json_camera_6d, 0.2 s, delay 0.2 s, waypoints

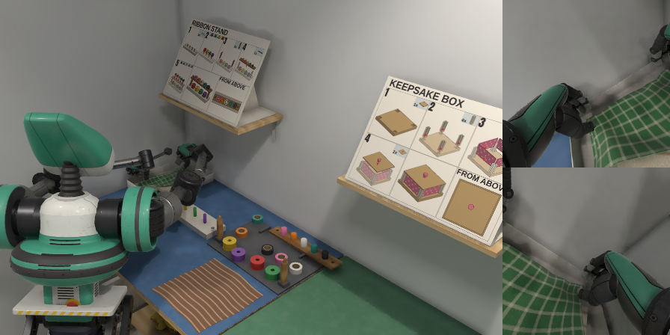R -297 -22 2405, -22 56 80, -50 -77 40, 22, tips 15 28 125, 21 65 125, 4 66 126, -13 66 121, -28 68 109. L -446 36 2287, -2 69 72, 57 60 -56, 22, tips 15 -28 124, 21 -65 125, 4 -65 126, -13 -66 122, -28 -68 109. Base. Camera 1165, 1 -88 -47
{"right": {"position": [-0.297, -0.022, 2.405], "rotation": [-0.837, 0.313, -0.448, -0.502, -0.765, 0.403], "gripper": 0.022, "thumb": [0.015, 0.028, 0.125], "index": [0.021, 0.065, 0.125], "middle": [0.004, 0.066, 0.126], "ring": [-0.013, 0.066, 0.121], "little": [-0.028, 0.068, 0.109]}, "left": {"position": [-0.446, 0.036, 2.287], "rotation": [0.819, -0.403, 0.409, 0.574, 0.602, -0.555], "gripper": 0.022, "thumb": [0.015, -0.028, 0.124], "index": [0.021, -0.065, 0.125], "middle": [0.004, -0.065, 0.126], "ring": [-0.013, -0.066, 0.122], "little": [-0.028, -0.068, 0.109]}, "base": [0.000, 0.000, 0.000]}

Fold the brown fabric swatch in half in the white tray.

{"right": {"position": [-0.297, -0.042, 2.393], "rotation": [-0.835, 0.316, -0.450, -0.506, -0.761, 0.406], "gripper": 0.022, "thumb": [0.015, 0.027, 0.124], "index": [0.021, 0.065, 0.126], "middle": [0.004, 0.066, 0.125], "ring": [-0.013, 0.066, 0.121], "little": [-0.028, 0.068, 0.109]}, "left": {"position": [-0.446, 0.017, 2.275], "rotation": [0.821, -0.401, 0.406, 0.571, 0.597, -0.564], "gripper": 0.023, "thumb": [0.015, -0.027, 0.124], "index": [0.021, -0.065, 0.125], "middle": [0.004, -0.065, 0.126], "ring": [-0.013, -0.066, 0.122], "little": [-0.028, -0.068, 0.109]}, "base": [0.000, 0.000, 0.000]}
